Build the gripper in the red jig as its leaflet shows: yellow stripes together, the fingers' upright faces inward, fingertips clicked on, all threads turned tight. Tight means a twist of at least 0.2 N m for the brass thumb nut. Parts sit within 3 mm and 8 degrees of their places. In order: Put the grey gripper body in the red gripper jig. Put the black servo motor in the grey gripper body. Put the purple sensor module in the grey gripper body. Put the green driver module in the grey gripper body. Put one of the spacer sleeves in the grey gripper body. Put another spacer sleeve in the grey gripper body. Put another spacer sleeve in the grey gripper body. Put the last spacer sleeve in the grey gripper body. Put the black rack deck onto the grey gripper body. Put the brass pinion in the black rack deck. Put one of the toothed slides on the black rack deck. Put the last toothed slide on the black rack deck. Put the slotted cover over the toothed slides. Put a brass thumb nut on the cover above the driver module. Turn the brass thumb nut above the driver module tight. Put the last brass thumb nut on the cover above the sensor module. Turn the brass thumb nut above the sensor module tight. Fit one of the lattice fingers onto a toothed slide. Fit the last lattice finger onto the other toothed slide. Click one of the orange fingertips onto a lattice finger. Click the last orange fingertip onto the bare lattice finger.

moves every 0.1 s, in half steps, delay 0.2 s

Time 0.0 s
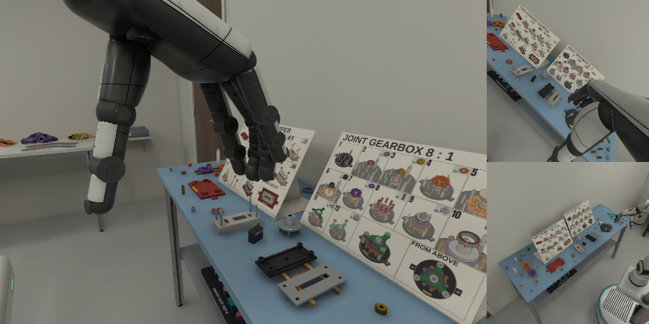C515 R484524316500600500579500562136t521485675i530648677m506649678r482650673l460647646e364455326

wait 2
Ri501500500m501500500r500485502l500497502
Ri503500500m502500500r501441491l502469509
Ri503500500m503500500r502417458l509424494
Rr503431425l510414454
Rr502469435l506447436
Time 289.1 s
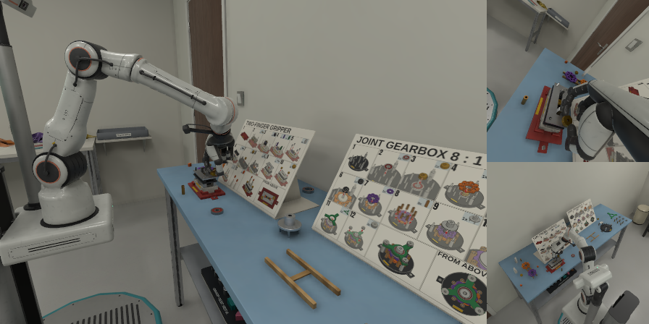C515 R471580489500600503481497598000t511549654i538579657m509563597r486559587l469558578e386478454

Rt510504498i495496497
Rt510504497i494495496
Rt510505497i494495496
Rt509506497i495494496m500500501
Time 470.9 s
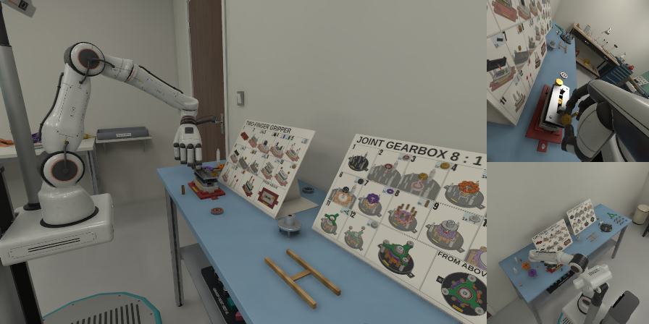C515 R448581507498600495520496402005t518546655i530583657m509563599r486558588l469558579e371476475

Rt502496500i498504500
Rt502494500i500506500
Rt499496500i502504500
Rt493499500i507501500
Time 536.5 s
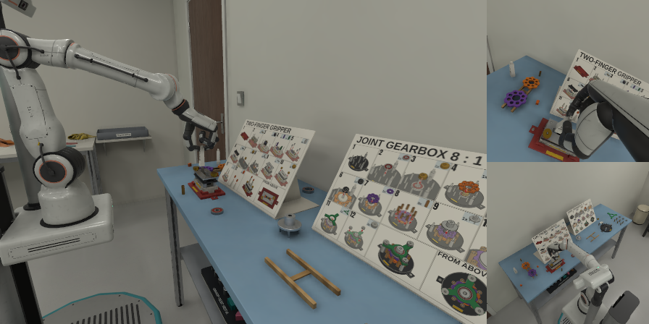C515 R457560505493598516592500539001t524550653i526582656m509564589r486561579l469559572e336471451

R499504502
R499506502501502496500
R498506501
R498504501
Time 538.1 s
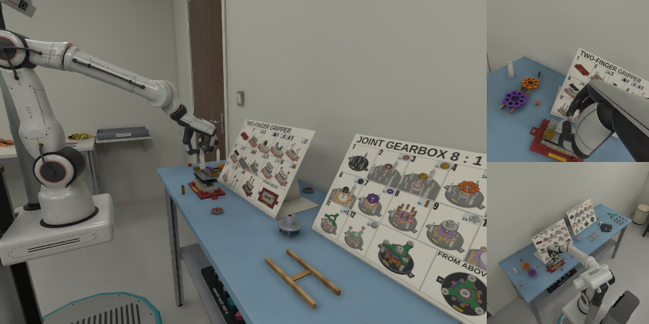C515 R457563506497598519593496537001t525550654i526581655m509564589r486561579l469559572e335472450

hold
hold
hold
hold
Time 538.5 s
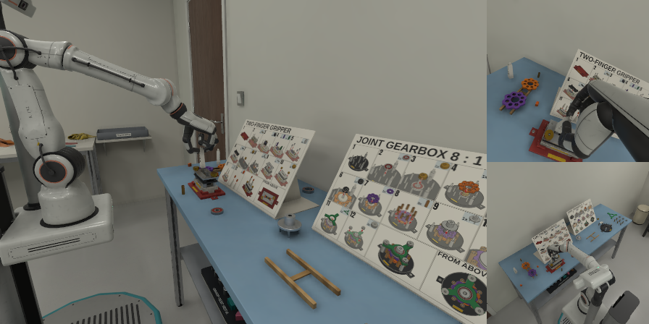C515 R457562505497598519593496537001t525550655i526581655m509564589r486561579l469559572e334472450

R499494498t502511495i502491496
R499490498
hold
hold
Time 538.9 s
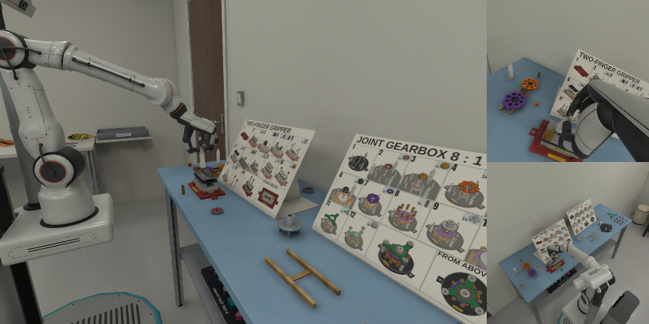C515 R457562505497598519593496537001t525550655i526581655m509564589r486561579l469559572e334472450

hold
R500498500
hold
hold
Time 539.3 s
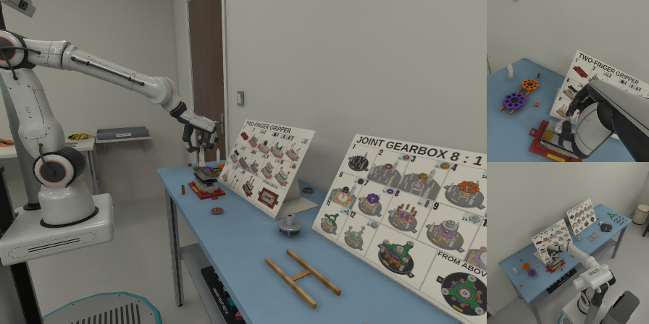C515 R457561505497598519593496537001t525550654i526581655m509564589r486561579l469559572e334472450

hold
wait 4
R499500498498500501500
R499502498498498501500
R500504500498496501500
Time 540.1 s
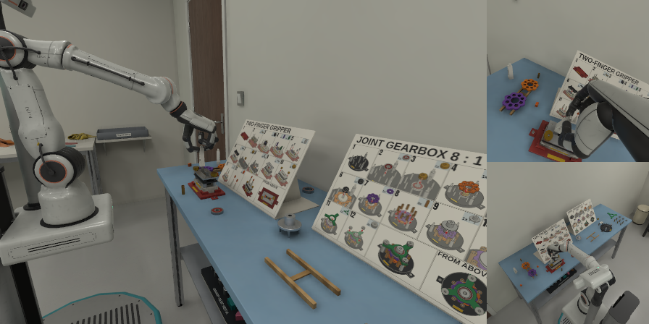C515 R457561505497598518593496537001t525550654i526581655m509564589r486561579l469559572e334472450

R500504500
R499504498
R499504498
hold
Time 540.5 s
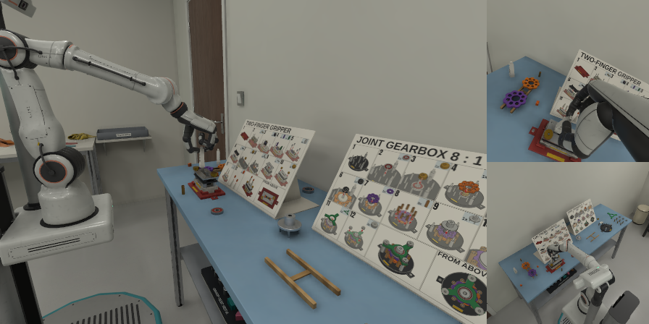C515 R457562505496598517592497539001t525550654i526581655m509564589r486561579l469559572e335472451

R500504500
R500504500
R499506498
R499506498
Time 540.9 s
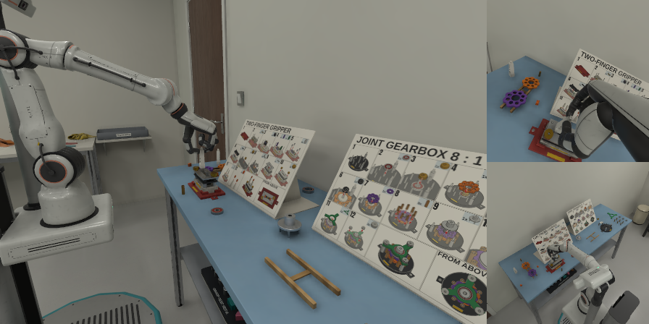C515 R457563505496598517592497539001t525550654i526581655m509564589r486561579l469559572e335471451

R499508498
R500508500
R500508500
R498506499
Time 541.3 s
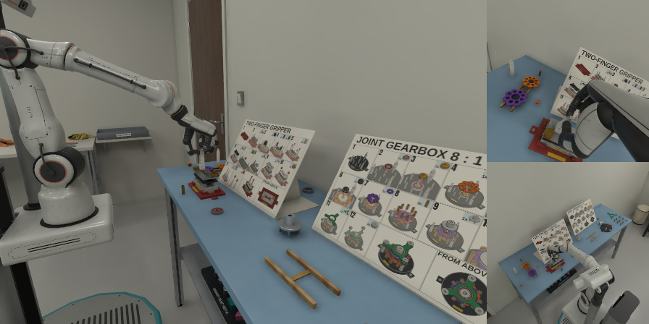C515 R457565505496598517592497539001t525550654i526581655m509564589r486561579l469559572e336471451

R498504499
R499502498
R500502500
R500504500
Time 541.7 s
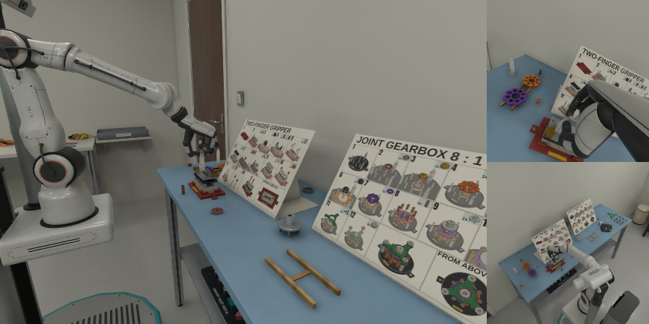C515 R457566505496598517592497539001t525550654i526581655m509564589r486561579l469559572e336471451

hold
hold
hold
hold
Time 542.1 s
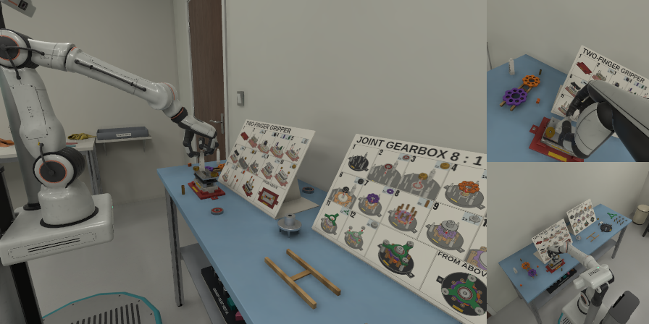C515 R457566505496598517592497539001t525550654i527581655m509564589r486561579l469559572e336471451

Rt501509496i501494498
Rt500503499i500498500
Rt500499500i500501500
Rt500499500
